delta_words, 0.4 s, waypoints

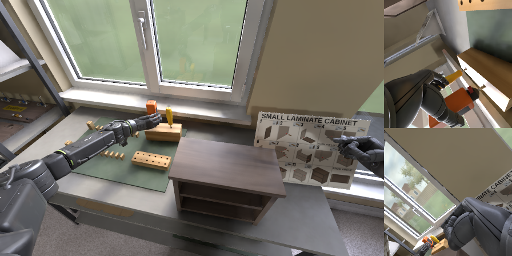R 351 288 271, -93 0 37, 37 0 93, 0, tips 18 37 68, 15 37 103, 5 36 63, -8 33 56, -19 32 50. L -200 501 618, 5 27 96, -100 0 5, 70, tips 12 2 105, 17 -81 105, 3 -81 105, -10 -81 102, -23 -80 90. Base. Head 12 42. Camera 1407, 0 67 74, 100 0 0

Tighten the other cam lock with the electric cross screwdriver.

R right 1 tipaway 0t500501499i500501500m500500500r500500500l500500500 L right 2 down 1 away 55 tipnear 1 close 1t500500500m500500500r500500500l500499499 B500500500 E499500
